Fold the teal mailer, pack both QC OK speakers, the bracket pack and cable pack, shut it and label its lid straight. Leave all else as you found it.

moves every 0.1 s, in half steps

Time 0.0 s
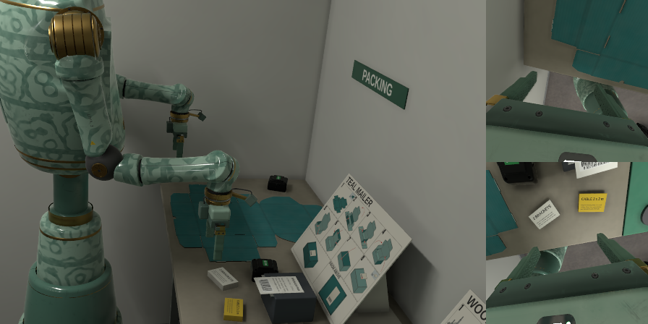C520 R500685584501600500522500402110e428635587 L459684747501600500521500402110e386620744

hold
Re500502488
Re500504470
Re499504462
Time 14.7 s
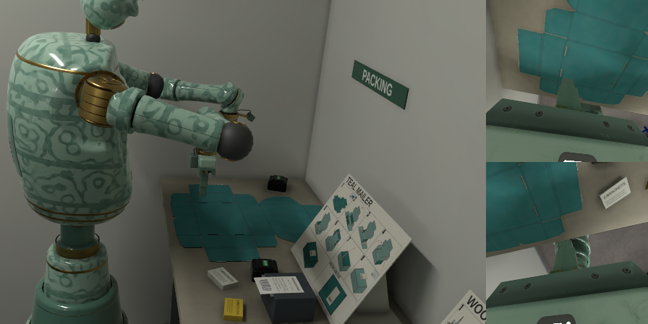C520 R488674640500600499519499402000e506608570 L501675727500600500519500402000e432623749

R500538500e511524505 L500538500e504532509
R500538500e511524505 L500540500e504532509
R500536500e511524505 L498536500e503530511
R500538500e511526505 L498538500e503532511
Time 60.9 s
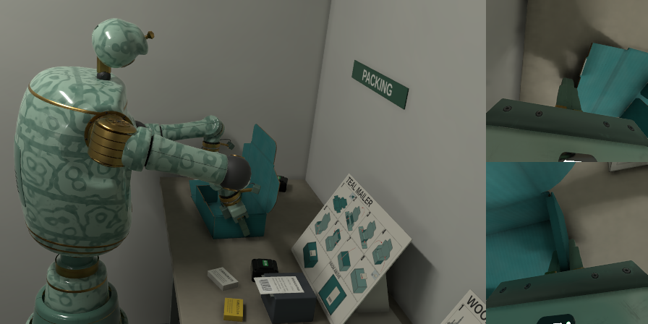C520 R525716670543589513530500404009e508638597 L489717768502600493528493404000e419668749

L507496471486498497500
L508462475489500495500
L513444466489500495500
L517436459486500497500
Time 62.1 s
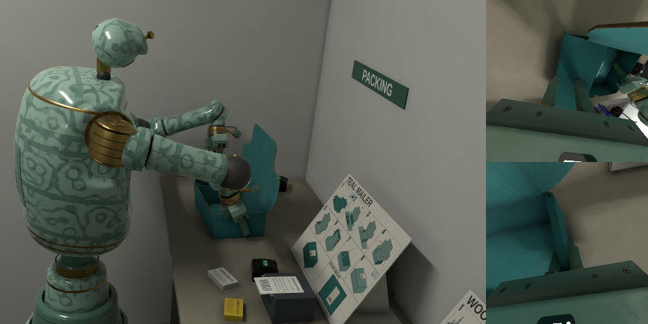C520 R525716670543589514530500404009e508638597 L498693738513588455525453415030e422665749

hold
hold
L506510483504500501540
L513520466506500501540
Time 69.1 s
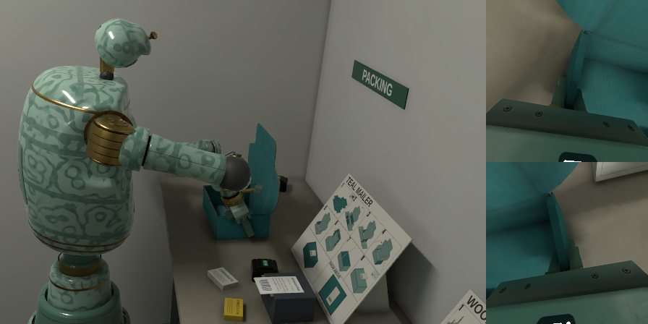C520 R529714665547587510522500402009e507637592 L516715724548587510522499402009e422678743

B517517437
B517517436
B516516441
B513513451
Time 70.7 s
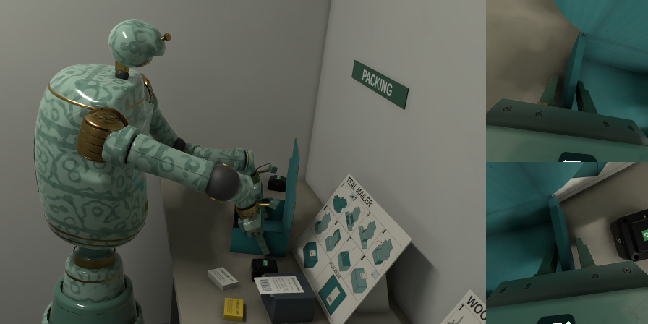C520 R541715643548588498497500400034e501638579 L542715704548588498497499400034e456678745

R490462499500500500500 L490464501
R480420497 L482424503500500500500
R473396494500498502500 L477402508
R473402482498498506540 L477406516500500502540
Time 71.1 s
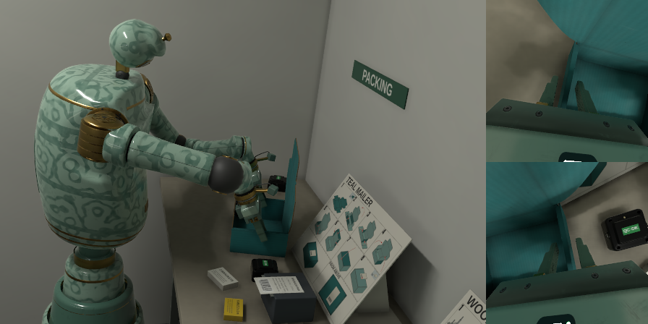C520 R537701643547588499498500400034e502629574 L539702704548588498497499400034e457676748

R478432449499496510540e496442442 L489432547500502504540
R484464415499496516540 L500464580501502508540
R486486397499494518525 L509484596501502508535
R490498394499494518500 L515494599503502508500
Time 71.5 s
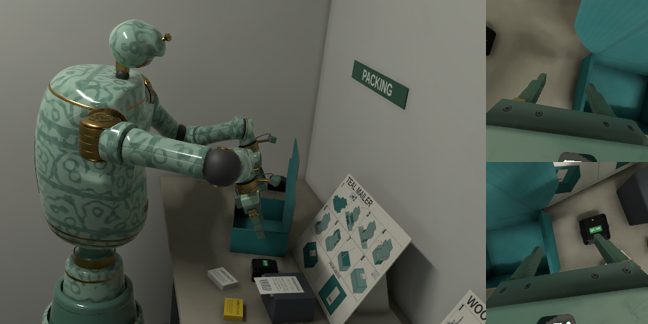C520 R533692627538593500501500400099e499621558 L538693719544590497495499400092e456668757

R503512406499494520500 L523502597503502508500
R515520427499494518500 L531506596501500508500
R513516459501498512500 L537508594501500508500
R505504486500500504500 L539508591501502508500e522486496
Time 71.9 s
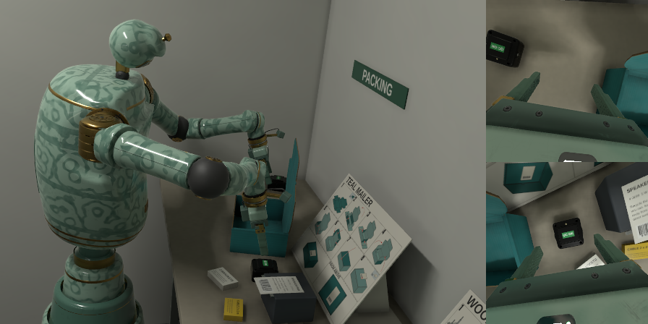C520 R535695612526597502505501400099e493622546 L545694740538593497494500400099e457663762

L535506594501502508500e524486494
L527506594502502506500e524482498
L517504597502500506500e522478502
L509504600503500508500
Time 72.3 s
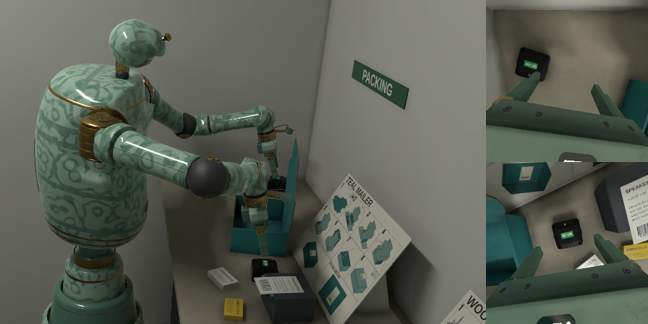C520 R535695611526597502505500400099e493622545 L551696761532595497493499400099e462659761

L505504600503502508500
L505504592502502506500
L502502556502500504500
hold
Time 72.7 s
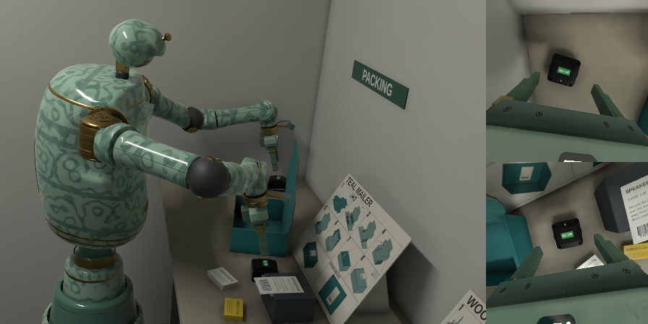C520 R535695611526597501505500400099e493622546 L552696779528596497492499400099e468653761

L500498502
L500498500
L500498500500500500500
hold
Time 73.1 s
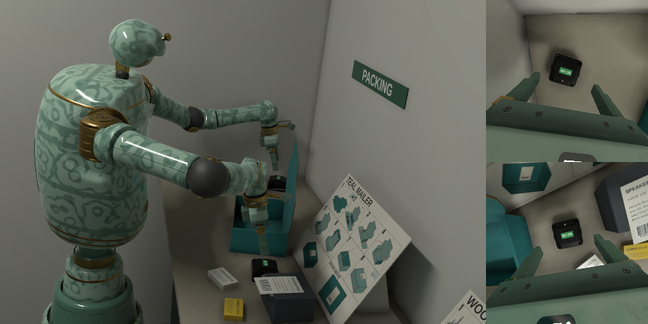C520 R535695611526597501505500400099e493622546 L553696779527596498492500400099e468653761

hold
L498500498
hold
R500500498
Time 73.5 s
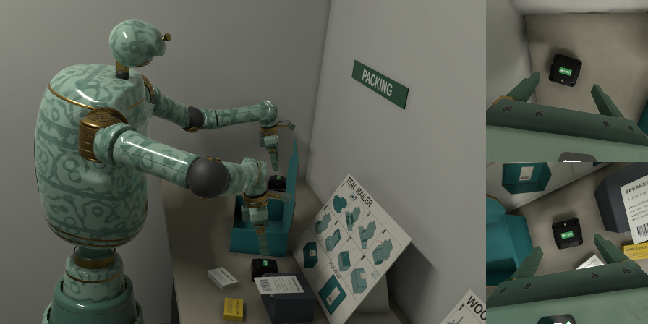C520 R535695611526597501505500400099e493622546 L552696779527596498492500400099e468653761

hold
hold
hold
R504538500 L506536504500506500500
R510576499 L512572505500510500500
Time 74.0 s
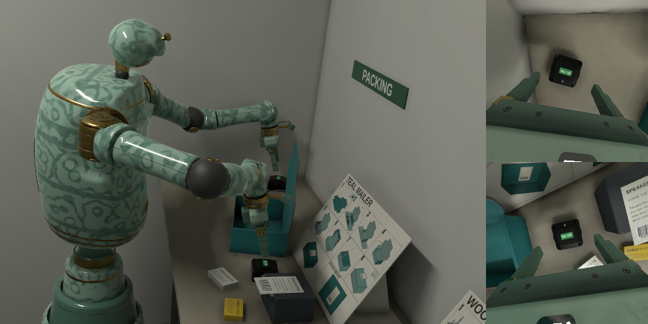C520 R535698611526597501505500400099e493624546 L553699779527596497490500400099e469653760

R514588499 L516584503500508500500
R516578499 L516574499
R512558501 L512554497
R508536501 L508534499
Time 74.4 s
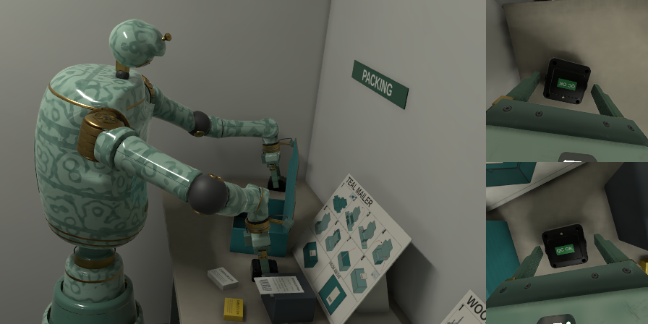C520 R539715611525597501505500400099e494635550 L556715779527596496487499401099e475654754

R504518500 L504516500
R500506500500502500500
hold
R500498498500500500460 L500498500500500500460
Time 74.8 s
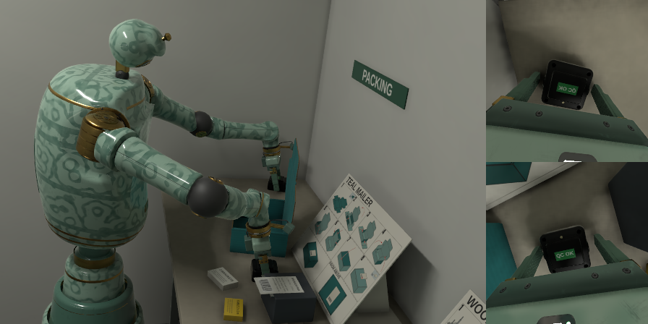C520 R539717611526597501504500400099e494636551 L557717779527596496487500401099e476654753

R500498498500500500460 L500500500500500500460
R500498500500500500468 L500500500500500500468
hold
hold
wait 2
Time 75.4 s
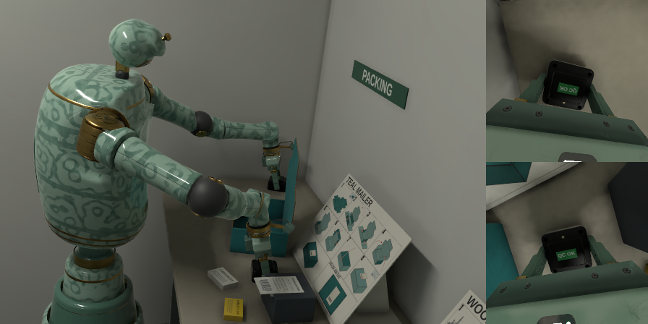C520 R539717611525597501505500400075e494636551 L557717779527596496487500401075e476654752

hold
R498494500 L498494498
R498474500 L498474494
R498448500 L497448490
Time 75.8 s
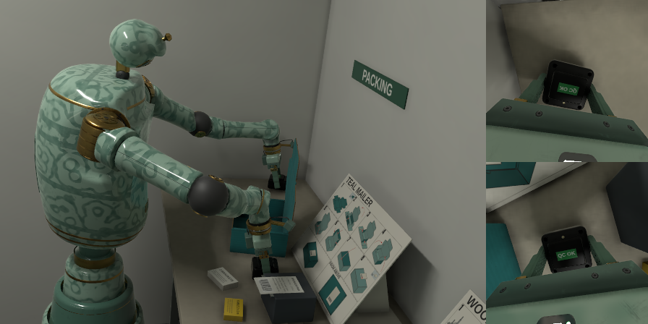C520 R539713611525597501504500400075e494635550 L557713779527596496487500401075e475654753

R494426500 L493428480
R492416501 L490418471
R492412499e501442488 L488414467
R492418499 L490420467
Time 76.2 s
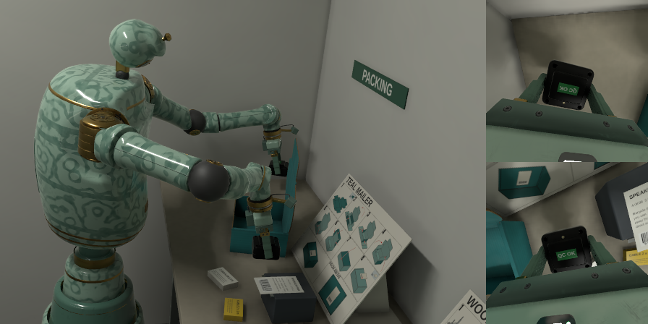C520 R538696611526597501505500400075e494625547 L555696772527596497487500401075e470655758

R494448500 L492450479
R496480500 L497480492500500500500
hold
R500500500 L500498500
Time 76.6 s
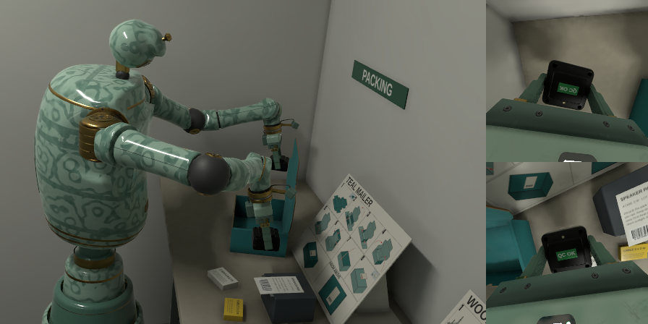C520 R537691611525597501505500400075e494620546 L554692771527596497487500401075e469654759

hold
hold
hold
L498498500
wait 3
R482494523500502500500 L490496479
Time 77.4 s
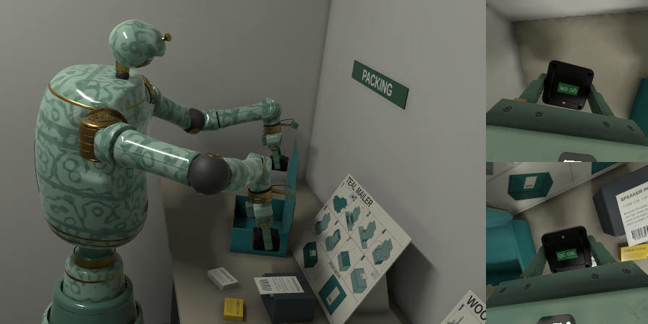C520 R537691611525597501505500400075e494620546 L554692771527596497487500401075e469654760

R470492550500504500500 L483494457500498500500
R484494575500504500500 L478496449500496500500
R507496592500504500500 L478496449498496500500
R520498601500504500500 L480498449498496500500
